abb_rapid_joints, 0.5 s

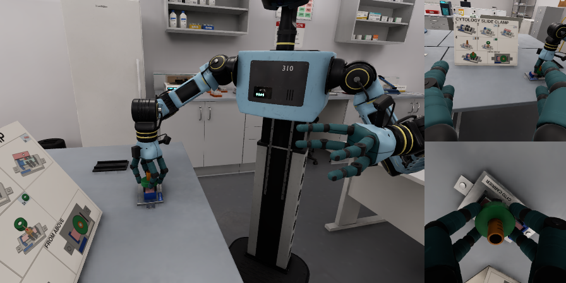R joints 36 47 -39 102 -123 101 131, 467 -266 896, 0 0 -100, 8 100 0, 33, tips 19 -25 130, 19 25 131, -19 25 131, -19 -26 131. L joints -4 33 15 122 -82 59 -134, 483 196 1104, 57 -81 -12, -81 -58 7, 112, tips 19 66 131, 19 -66 131, -19 -66 131, -19 66 131. Torso joints 733. Base. Camera 949 235 1256, -82 -47 -32, -51 86 3
T_ROB_R: MoveAbsJ [35.9,46.6,-39.0,102.1,-122.8,101.5,130.7], vmax, fine, tool0;
T_ROB_R: g_MoveTo 33.4;
T_ROB_R: Set_thumb [19.2,-24.6,130.2];
T_ROB_R: Set_index [18.6,25.0,130.6];
T_ROB_R: Set_middle [-18.6,25.1,130.7];
T_ROB_R: Set_ring [-18.6,-25.7,130.7];
T_ROB_L: MoveAbsJ [-3.8,32.9,15.0,122.3,-81.8,59.0,-133.8], vmax, fine, tool0;
T_ROB_L: g_MoveTo 111.7;
T_ROB_L: Set_thumb [18.6,66.1,131.0];
T_ROB_L: Set_index [18.6,-66.2,131.0];
T_ROB_L: Set_middle [-18.6,-66.2,131.0];
T_ROB_L: Set_ring [-18.6,66.2,131.0];
Set_torso [732.6];
Set_base [0.0,0.0,0.0];

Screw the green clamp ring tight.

T_ROB_R: MoveAbsJ [35.7,46.1,-38.4,101.9,-123.1,102.0,137.3], vmax, fine, tool0;
T_ROB_R: g_MoveTo 46.7;
T_ROB_R: Set_thumb [19.2,-33.2,130.4];
T_ROB_R: Set_index [18.6,33.3,130.7];
T_ROB_R: Set_middle [-18.6,33.6,130.8];
T_ROB_R: Set_ring [-18.6,-34.2,130.9];
